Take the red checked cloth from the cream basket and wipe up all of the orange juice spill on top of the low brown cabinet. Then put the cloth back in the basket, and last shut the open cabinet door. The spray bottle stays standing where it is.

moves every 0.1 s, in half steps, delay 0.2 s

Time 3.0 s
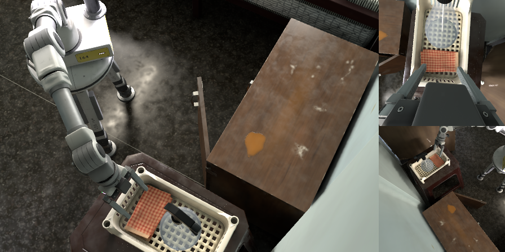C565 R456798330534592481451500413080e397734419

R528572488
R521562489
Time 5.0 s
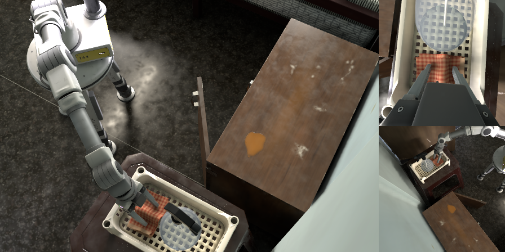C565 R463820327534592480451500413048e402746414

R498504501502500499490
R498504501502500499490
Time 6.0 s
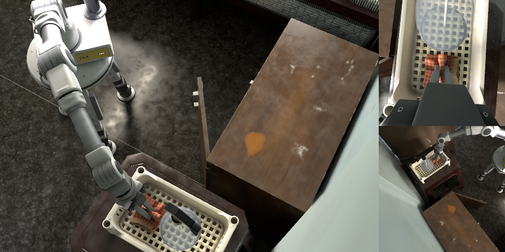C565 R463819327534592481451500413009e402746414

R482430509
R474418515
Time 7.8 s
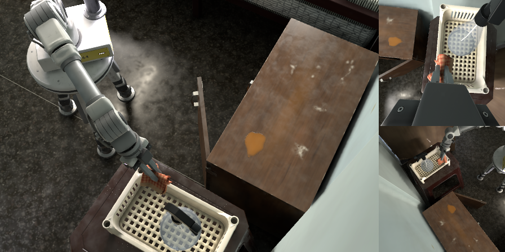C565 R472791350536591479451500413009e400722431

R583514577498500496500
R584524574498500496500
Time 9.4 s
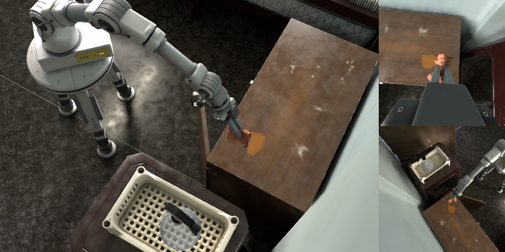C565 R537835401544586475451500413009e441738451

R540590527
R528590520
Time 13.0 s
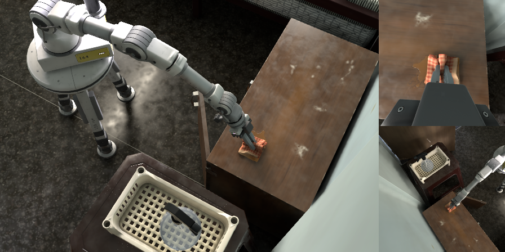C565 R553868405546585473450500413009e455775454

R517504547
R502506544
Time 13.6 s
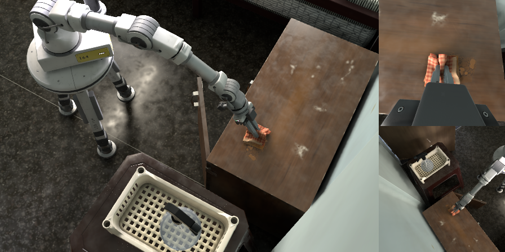C565 R555868415547584473450500413009e457771460

R466506459
R470506455
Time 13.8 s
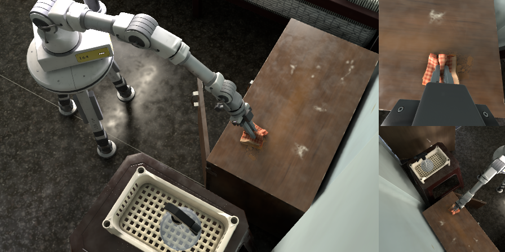C565 R552868413547584474450500413009e457768459

R475504454
R480504452
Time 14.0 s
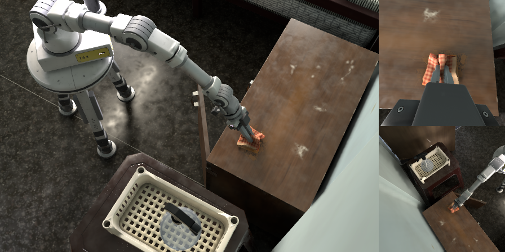C565 R548868408547584474451500413009e454767454

R488506454
R507506470
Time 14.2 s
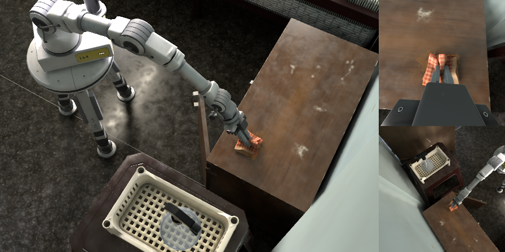C565 R546868403546585474450500413009e453767451

R524504490
R534504514
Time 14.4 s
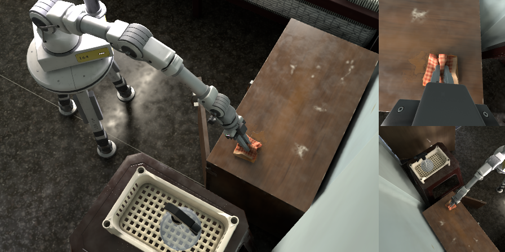C565 R547868400546585474450500413009e452770449

R533504530
R530504541
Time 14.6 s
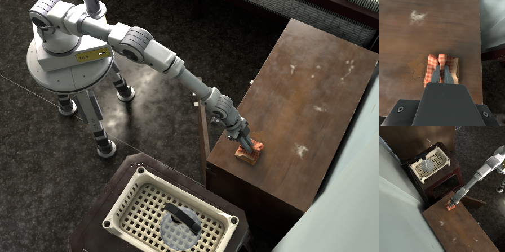C565 R550868401546585474450500413009e453774450

R524504544
R523504545
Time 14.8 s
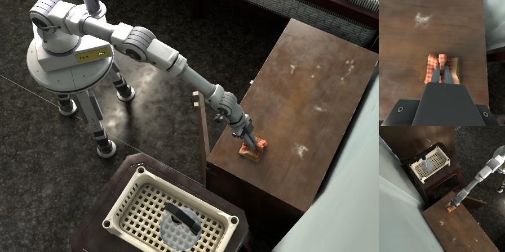C565 R553868404546585473450500413009e455775453

R520504548
R511502548
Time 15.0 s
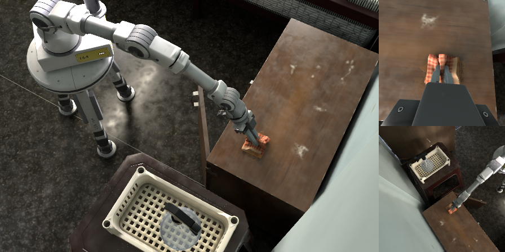C565 R555868408546585473450500413009e456776455

R501500547
R484500526
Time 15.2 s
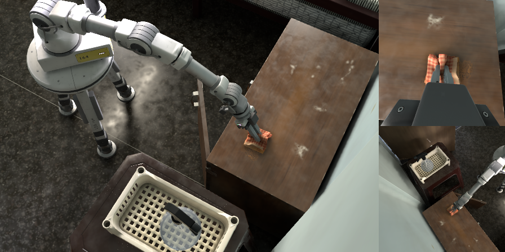C565 R557868412546585473450500413009e457776458

R469498500
R462498479
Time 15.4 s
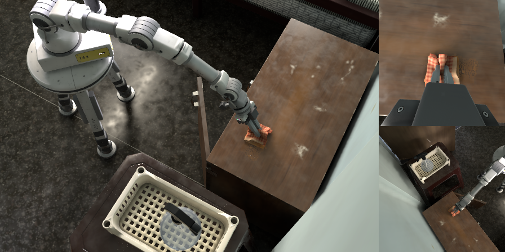C565 R557868417546584473450500413009e458773460

R468500467
R471502461
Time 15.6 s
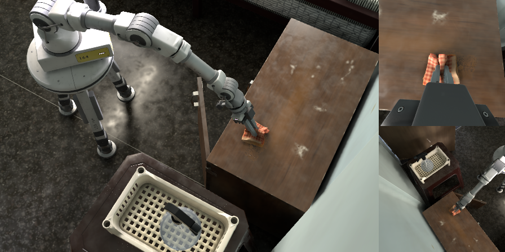C565 R552868415546585474450500413009e456767459

R475500459
R477500458
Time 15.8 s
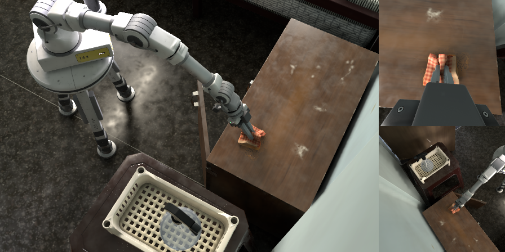C565 R549868411546585474450500413009e455766456

R480500456
R486500455
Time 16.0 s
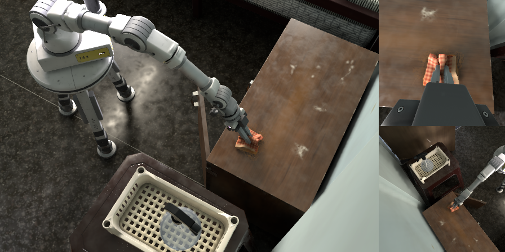C565 R547868408546585474450500413009e454766455

R495500455
R513500473
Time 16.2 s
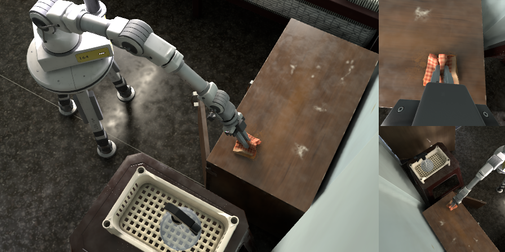C565 R545868402546585474450500413009e452766450

R530500494
R537502515
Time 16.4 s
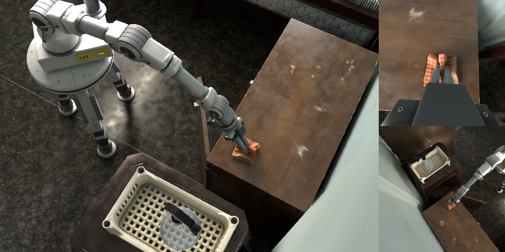C565 R546868398546585474450500413009e451769448

R535502529
R531500540
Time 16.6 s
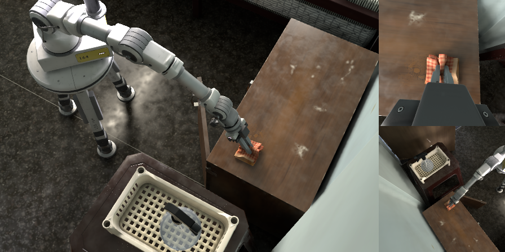C565 R549868399546585474450500413009e452771448

R528500542
R524500544
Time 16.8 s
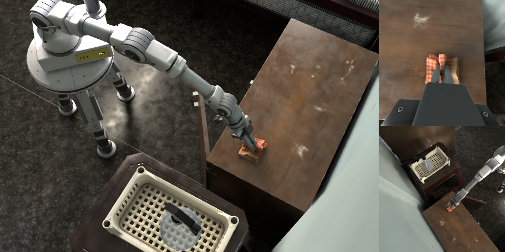C565 R553868403546585474450500413009e454775452

R522502543
R517500543
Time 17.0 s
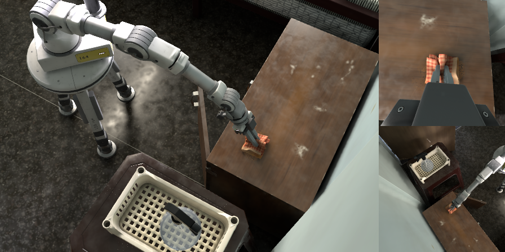C565 R555868407546585474450500413009e455775454

R513500543
R498500537
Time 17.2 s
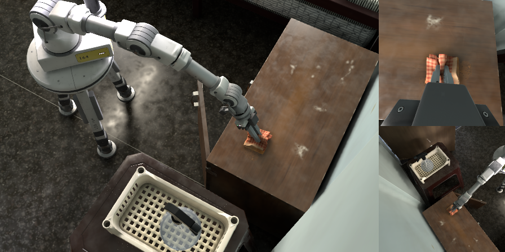C565 R557868412546585474450500413009e457776458

R482498527
R470498504
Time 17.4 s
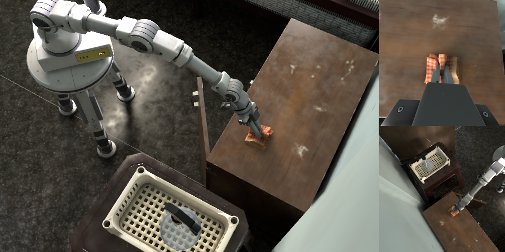C565 R558868416546585474450500413009e458775459

R466500481
R465502466
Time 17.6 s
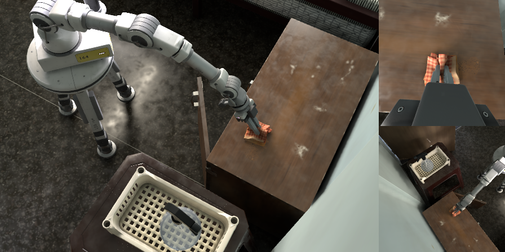C565 R555867418546584473450500413009e457769461

R469500462
R473500460
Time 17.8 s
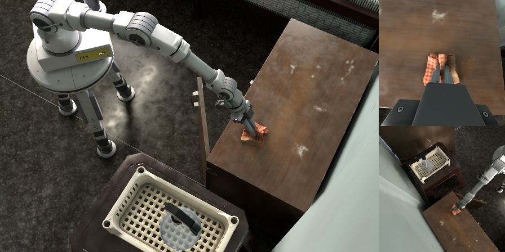C565 R551867414546585474450500413009e456766459

R475500459
R476502456
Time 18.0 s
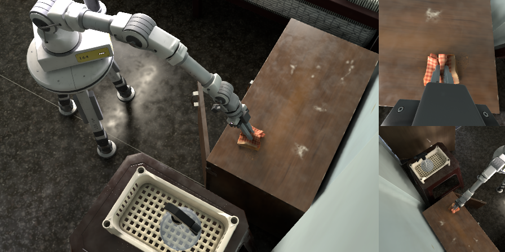C565 R548867410546585474450500413009e454765456

R478502457
R480502456
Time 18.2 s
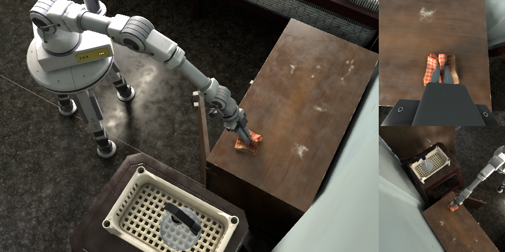C565 R546867406546585474450500413009e453765452

R485500456
R492500457
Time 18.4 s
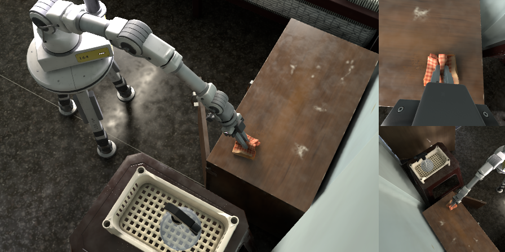C565 R544867401546585474450500413009e451765449

R500500460
R503500474
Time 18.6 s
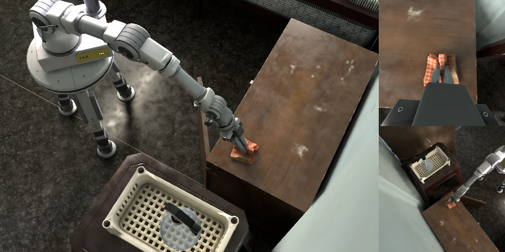C565 R543867398546585474450500413009e450766447

hold
hold
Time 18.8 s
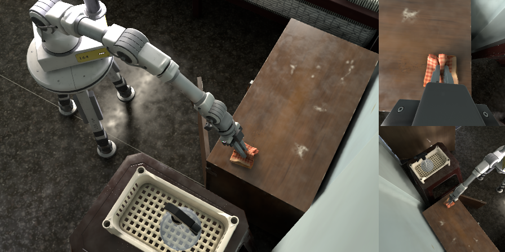C565 R543867393546585474450500413009e449769444

hold
R514500511
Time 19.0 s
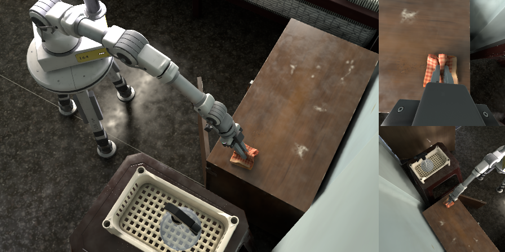C565 R543867393546585474450500413009e449769444

R528500524
R537502533
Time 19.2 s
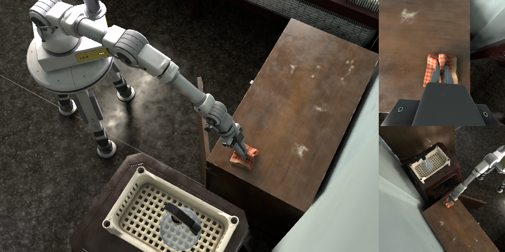C565 R544867394546585474450500413009e450769445

R538502535
R535502538
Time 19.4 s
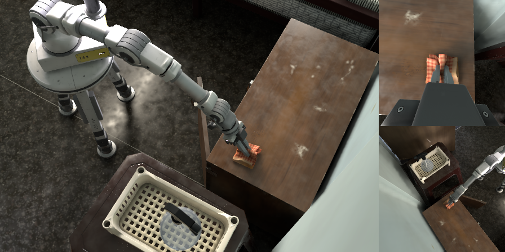C565 R547867396546585474450500413009e451770446

R531500540
R528500542
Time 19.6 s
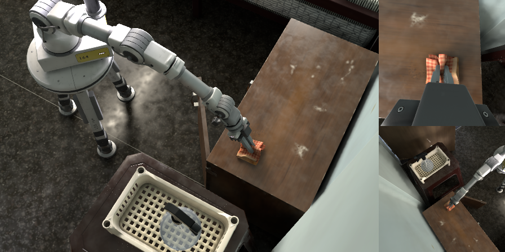C565 R551867401546585474450500413009e453774450

R525500546
R523500545
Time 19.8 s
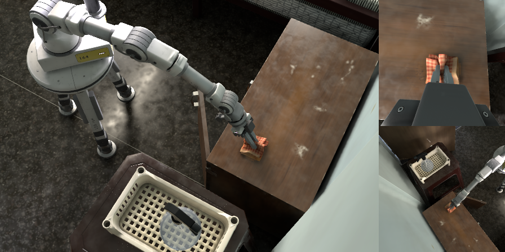C565 R554867404546585474450500413009e454775452

R518500545
R508500547
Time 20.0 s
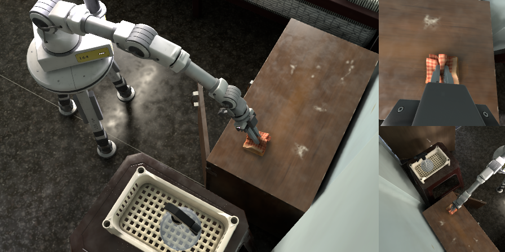C565 R557867410546585474450500413009e456776457

R497500542
R479500520
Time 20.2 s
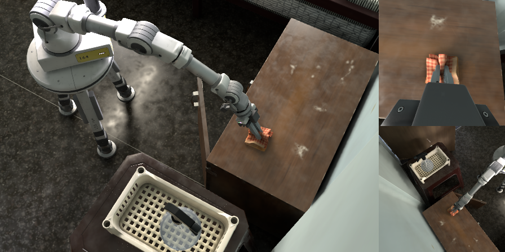C565 R558867414546585474450500413009e457775458

R464502491
R461502471
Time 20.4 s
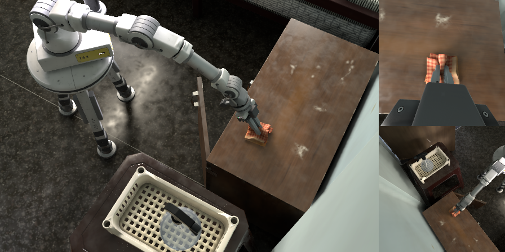C565 R556867418546585473450500413009e458770461

R465502462
R469502457
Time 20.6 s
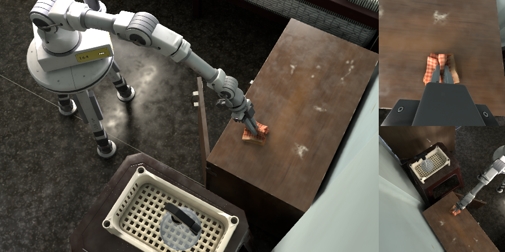C565 R552867415546585474450500413009e456767459

R473500455
R475500454
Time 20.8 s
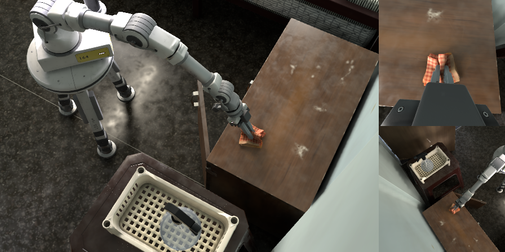C565 R549867411546585474450500413009e455765456

R476502456
R479502454
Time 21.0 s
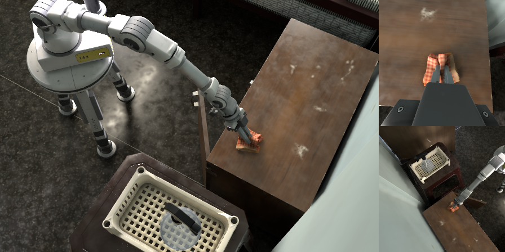C565 R546867406546585474450500413009e453765452

R483500453
R491500455
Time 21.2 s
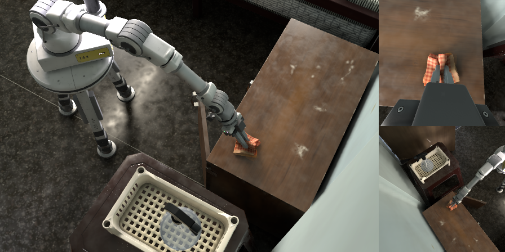C565 R544867401546585474450500413009e451765449

R499500458
R503502474
